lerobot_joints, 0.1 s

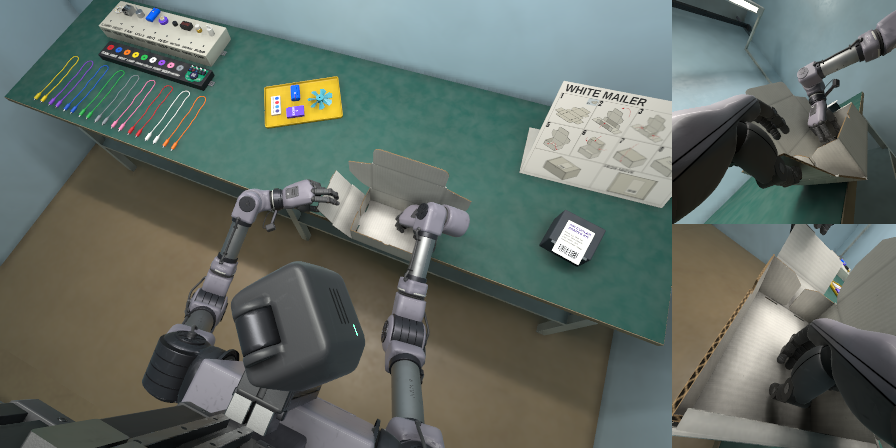R joints 38 -13 68 22 -93 -65, 599 -62 18, 0 -3 -100, 24 97 -3, 30, tips 15 24 124, 22 69 125, 5 69 125, -11 40 67, -27 37 60. L joints 14 26 101 97 -62 -60, 553 186 131, 35 -64 -68, -32 60 -73, 52, tips 15 -13 125, 24 -80 125, 5 -81 125, -11 -40 66, -27 -37 59. Torso joints 470. Base. Camera 170 -109 1109, 31 23 -92, 39 -92 -10
{"right_j1.pos": 38.1, "right_j2.pos": -13.4, "right_j3.pos": 68.3, "right_j4.pos": 22.1, "right_j5.pos": -92.9, "right_j6.pos": -65.3, "right_grip.pos": 32, "right_thumb_x.pos": 15.2, "right_thumb_y.pos": 23.8, "right_thumb_z.pos": 124.2, "right_index_x.pos": 22.5, "right_index_y.pos": 69.4, "right_index_z.pos": 125.1, "right_middle_x.pos": 5.0, "right_middle_y.pos": 68.9, "right_middle_z.pos": 124.9, "right_ring_x.pos": -11.3, "right_ring_y.pos": 40.2, "right_ring_z.pos": 66.6, "right_little_x.pos": -27.0, "right_little_y.pos": 37.3, "right_little_z.pos": 59.8, "left_j1.pos": 14.0, "left_j2.pos": 26.0, "left_j3.pos": 101.0, "left_j4.pos": 96.9, "left_j5.pos": -62.4, "left_j6.pos": -59.6, "left_grip.pos": 54, "left_thumb_x.pos": 14.9, "left_thumb_y.pos": -13.3, "left_thumb_z.pos": 124.5, "left_index_x.pos": 23.5, "left_index_y.pos": -80.5, "left_index_z.pos": 125.4, "left_middle_x.pos": 5.0, "left_middle_y.pos": -80.6, "left_middle_z.pos": 125.1, "left_ring_x.pos": -11.3, "left_ring_y.pos": -39.7, "left_ring_z.pos": 65.8, "left_little_x.pos": -27.0, "left_little_y.pos": -37.5, "left_little_z.pos": 59.4, "t1.pos": 469.6, "forward.pos": 0.0, "left.pos": 0.0, "turn_left.pos": 0.0}

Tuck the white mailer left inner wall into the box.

{"right_j1.pos": 37.2, "right_j2.pos": -13.6, "right_j3.pos": 67.6, "right_j4.pos": 20.5, "right_j5.pos": -92.0, "right_j6.pos": -65.8, "right_grip.pos": 37, "right_thumb_x.pos": 15.1, "right_thumb_y.pos": 24.3, "right_thumb_z.pos": 124.5, "right_index_x.pos": 23.5, "right_index_y.pos": 77.7, "right_index_z.pos": 127.7, "right_middle_x.pos": 5.0, "right_middle_y.pos": 69.3, "right_middle_z.pos": 125.1, "right_ring_x.pos": -11.3, "right_ring_y.pos": 40.2, "right_ring_z.pos": 66.8, "right_little_x.pos": -27.0, "right_little_y.pos": 37.3, "right_little_z.pos": 60.0, "left_j1.pos": 14.9, "left_j2.pos": 19.1, "left_j3.pos": 107.6, "left_j4.pos": 84.5, "left_j5.pos": -65.8, "left_j6.pos": -50.1, "left_grip.pos": 54, "left_thumb_x.pos": 15.0, "left_thumb_y.pos": -13.6, "left_thumb_z.pos": 124.5, "left_index_x.pos": 23.6, "left_index_y.pos": -80.5, "left_index_z.pos": 125.4, "left_middle_x.pos": 5.0, "left_middle_y.pos": -80.6, "left_middle_z.pos": 125.1, "left_ring_x.pos": -11.6, "left_ring_y.pos": -40.3, "left_ring_z.pos": 65.3, "left_little_x.pos": -27.3, "left_little_y.pos": -37.4, "left_little_z.pos": 59.5, "t1.pos": 468.7, "forward.pos": 0.1, "left.pos": 0.0, "turn_left.pos": 0.0}
